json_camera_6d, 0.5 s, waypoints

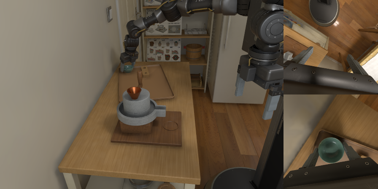R -94 -176 1447, -17 68 71, 77 -35 53, 76. L 303 22 602, 5 86 50, 22 48 -85, 110. Camera 605, -5 -86 -51
{"right": {"position": [-0.094, -0.176, 1.447], "rotation": [-0.611, -0.638, 0.469, 0.773, -0.353, 0.527], "gripper": 0.076}, "left": {"position": [0.303, 0.022, 0.602], "rotation": [0.974, -0.156, 0.161, 0.218, 0.482, -0.849], "gripper": 0.110}}

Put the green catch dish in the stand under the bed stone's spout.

{"right": {"position": [-0.093, -0.187, 1.437], "rotation": [-0.611, -0.638, 0.468, 0.773, -0.353, 0.527], "gripper": 0.060}, "left": {"position": [0.303, 0.021, 0.602], "rotation": [0.974, -0.156, 0.162, 0.218, 0.482, -0.848], "gripper": 0.110}}
